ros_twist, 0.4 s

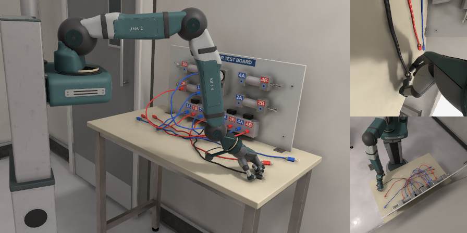R 620 -242 852, 23 -65 -72, 92 39 -6, 16, tips 17 25 106, 17 69 107, 6 43 74. Base. Camera -115 -1030 1396, 42 85 -31, 90 -43 5

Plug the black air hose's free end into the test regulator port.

twist: {linear: {x: 0.000, y: 0.000, z: 0.000}, angular: {x: 0.00, y: 0.00, z: 0.00}}
gripper: {position: 0.008}
thumb: {thumb_x: 0.000, thumb_y: 0.007, thumb_z: 0.000}
index: {index_x: 0.001, index_y: -0.015, index_z: 0.000}
middle: {middle_x: 0.000, middle_y: 0.000, middle_z: 0.000}
cmd_vel: {linear: {x: 0.000, y: 0.000}, angular: {z: 0.000}}
